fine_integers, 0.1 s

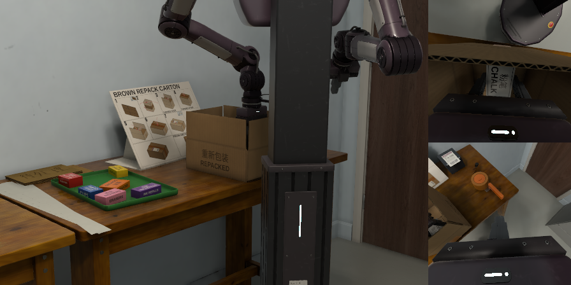R 397 -235 283, 62 -1 -79, 6 -100 6, 0. L 394 42 108, -1 0 -100, -69 73 0, 54. Base. Camera -1512 312 520, 97 -7 -21, -8 -100 0
39676,-23533,28327,29330,1163,10157,0,39421,4240,10809,11565,-29162,-42,5421,0,0,0

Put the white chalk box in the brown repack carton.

39683,-23488,28327,29332,1163,10160,0,38989,4040,6759,11688,-29164,-49,4447,4,-11,-1
